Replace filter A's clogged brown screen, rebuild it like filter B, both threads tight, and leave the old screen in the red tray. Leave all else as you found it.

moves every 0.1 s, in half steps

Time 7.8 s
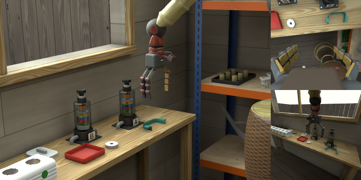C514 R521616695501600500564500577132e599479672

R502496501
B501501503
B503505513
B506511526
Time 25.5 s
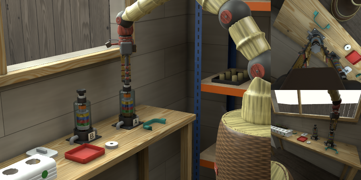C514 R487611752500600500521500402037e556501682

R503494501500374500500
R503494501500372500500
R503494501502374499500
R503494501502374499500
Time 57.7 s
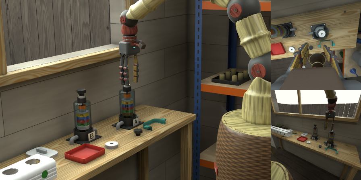C514 R491608741500600500575500567058e560495674

R477496573500562500500
R486528546501536502500
R495548522501516502500
R499558503
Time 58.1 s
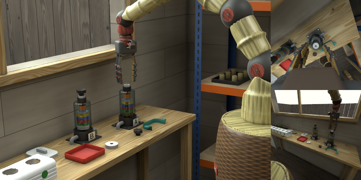C514 R487612752500600499591500541058e556503681

R501550497
R501530497
R502508499
hold
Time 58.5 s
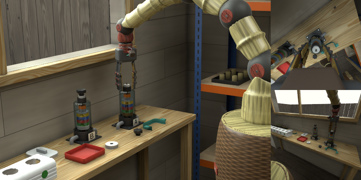C514 R487620752500600499591500541058e555506683

hold
R502496496500500500471
hold
hold
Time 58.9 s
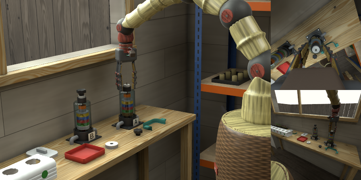C514 R487620752500600499591500541058e555506683

hold
hold
hold
hold
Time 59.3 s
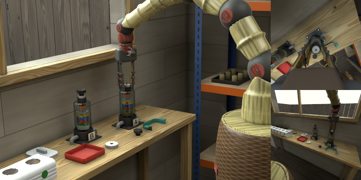C514 R487620752500600499591500541038e555506683

hold
hold
hold
hold
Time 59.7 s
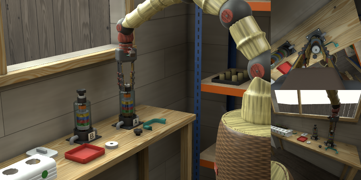C514 R487620752500600499591500541038e555506683

hold
R502476499
R503454498
R502430499
R505420497
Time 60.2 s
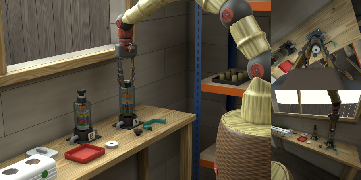C514 R487613752500600499591500541038e556503682

R503406498
R503398498
R501390497
R502392496
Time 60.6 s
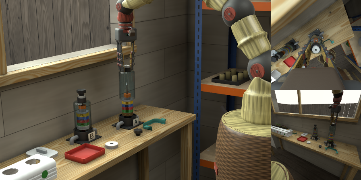C514 R487594752500600499591500541038e559497679

R502400496
R503412498
R503428498
R504440502
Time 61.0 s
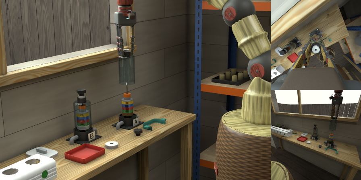C514 R487576752500600500591500541038e561493677

R508456509
R513470518
R520488532
R527502544
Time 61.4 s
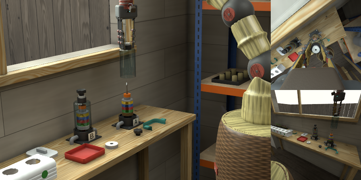C514 R489570756500600499591500541038e561494679

R532520556
R534534564
R536550567
R536564567
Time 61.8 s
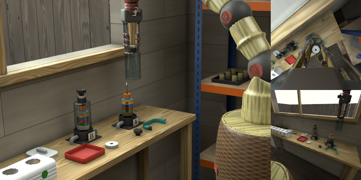C514 R495577769500600499591501541038e562500687

R536574562
R533580557
R528586549
R523594542
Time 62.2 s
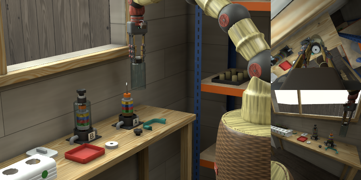C514 R501594781500600499591501541038e562509696

R520596532
R517596527
R513588518
R508580509
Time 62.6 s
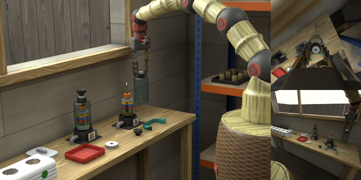C514 R505615788500600499591501541038e561519702

R504564502
R503554498
R502538496
R501524497
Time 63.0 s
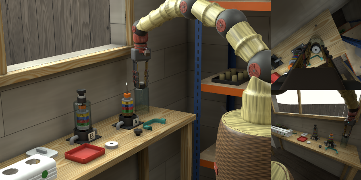C514 R505627788500600499591500541038e560524704

R501514497
R502512496
hold
hold
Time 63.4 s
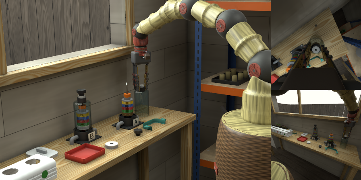C514 R505630788500600499591501541038e560525704

R502498499502500499516
hold
hold
hold
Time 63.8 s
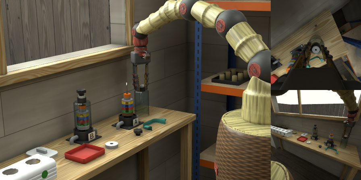C514 R505630788500600500591500541040e560525704

hold
R502496496
hold
hold
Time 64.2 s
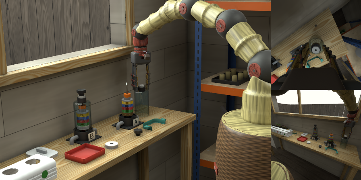C514 R505630788500600500591500541054e560525704

R503492498
R503470498
R502444496500504500500
R498416489501528502500
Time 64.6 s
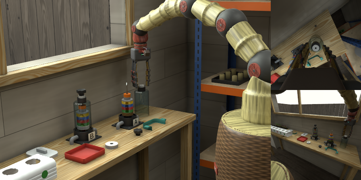C514 R505624788500600500592500539054e560523704

R493406476500556500500
R484408463500584500500
R478424448498598501500
R473440437498606501500
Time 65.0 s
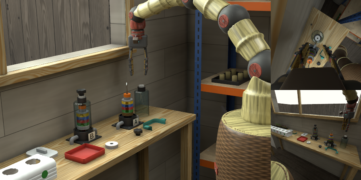C514 R501607780500600500598500481054e561513697

R470452427498608501500
R465466420498608501500
R464480419498608501500
R464500419498608501500
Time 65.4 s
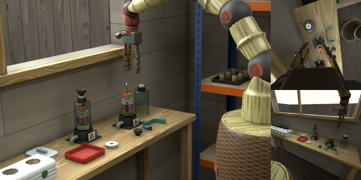C514 R494602765500600500559500419054e560504688

R465520423500610500500
R470544436500610500500
R479564450499606503500
R487582468499590503500
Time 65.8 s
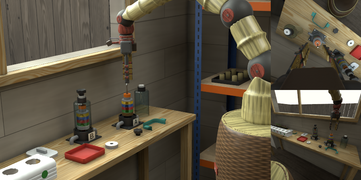C514 R488613753500600500488500401054e556503682

R497586483499570503500
R499576494500540500500
R502558496
R501528497501502502500
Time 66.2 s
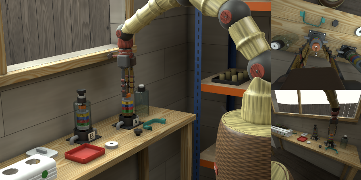C514 R487628752501600500464500407054e553509684

R502506496
hold
hold
hold
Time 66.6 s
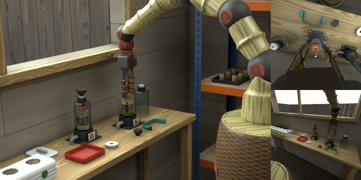C514 R487628752500600500464500407054e553509684

R502498499500500500466
hold
hold
hold
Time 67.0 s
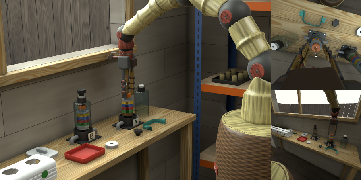C514 R487628752500600500464500407053e553509684

hold
hold
hold
hold
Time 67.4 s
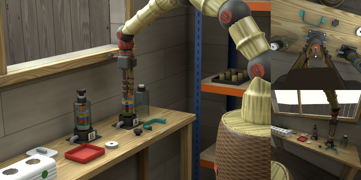C514 R487628752500600500464500407032e553509684

hold
hold
hold
hold
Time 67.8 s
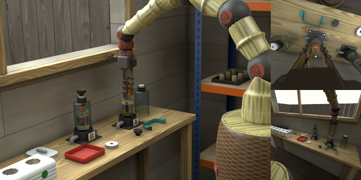C514 R487628752500600500464500407032e553509684

R502496499500492500500
R502496499500480500500
R502496499500460500500
R502496499502442499500
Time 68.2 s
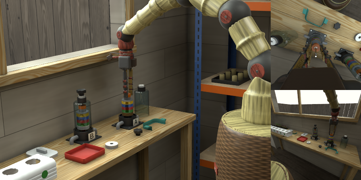C514 R487628752500600500482500402032e553509685

R502496499502420499500
R502496499502396499500
R502496499502380499500
R502496499502374499500
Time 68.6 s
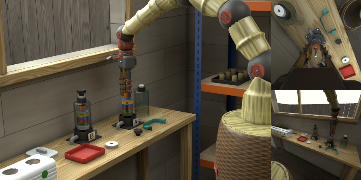C514 R487628752500600500552500414032e553510685

R502496499500374500500
R502496499500374500500
R502496499500376500500
R502496499502376499500
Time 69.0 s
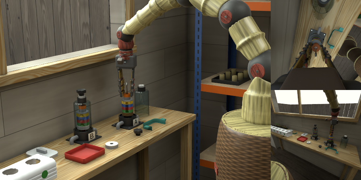C514 R487628752500600499599500484032e553509685

R502496499502374499500
R502496499502374499500
R500496500502374499500
R500496500502374499500
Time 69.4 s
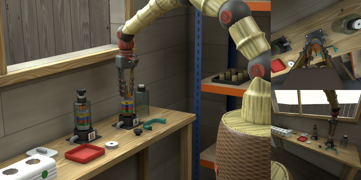C514 R487628752500600499576500565032e553509685

R500496500502374499500
R500496500502374499500
R500496500502374499500
R500496500502374499500
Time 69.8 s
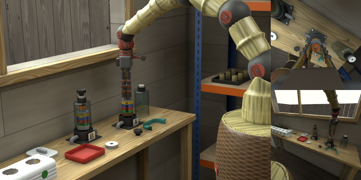C514 R487628752500600499499501600032e553510685

R500496500502374499500
R501496497503374501500
R501496497503374501500
R501496497503376501500
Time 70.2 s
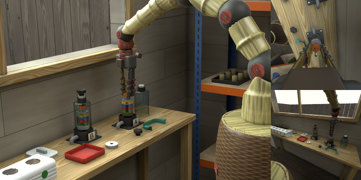C514 R487627752500600499422501563032e553509685

R501496497503376501500
R501496497503374501500
R501496497500374500500
R501496497500374500500
